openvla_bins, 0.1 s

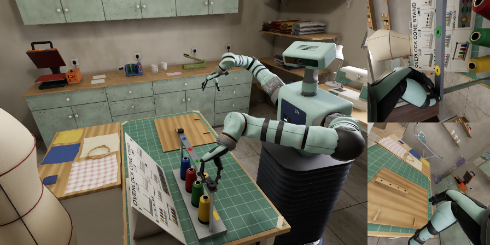R 171 -209 1333, 4 87 48, -97 -8 23, 81, tips 13 -10 103, 18 89 104, 3 90 105. L 89 185 669, 5 98 -20, 100 -5 1, 18, tips 19 -25 104, 20 -56 105, 4 -55 104. Base. Camera 1607, -4 -88 -48

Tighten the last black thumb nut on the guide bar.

128 128 128 128 128 128 255 128 128 128 128 128 128 128 128 128 128 128 128 128 128 128 73 128 129 128 129 127 128 128 128 128 128 128 128
